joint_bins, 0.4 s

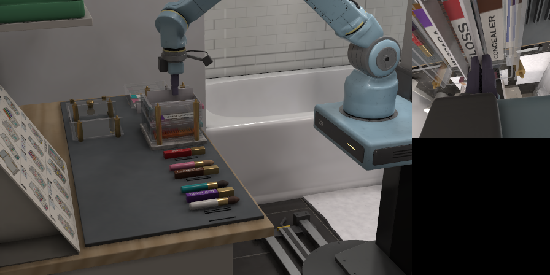R joints -4 41 -22 90 3 60 -40, 617 -98 136, 2 0 -100, -2 -100 0, 2. Torso joints 505. Base. Camera 967 1447 665, -25 -89 -39, -96 28 -1

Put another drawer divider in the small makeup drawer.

129 136 129 126 129 125 130 0 128 128 128 128
